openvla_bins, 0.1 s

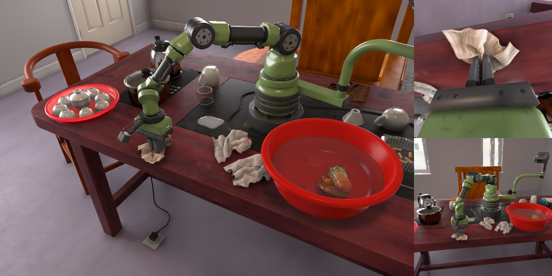R -147 27 938, 4 80 59, -87 -27 42, 4. Camera 593, -4 -80 -60

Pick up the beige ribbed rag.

128 128 128 128 128 128 0
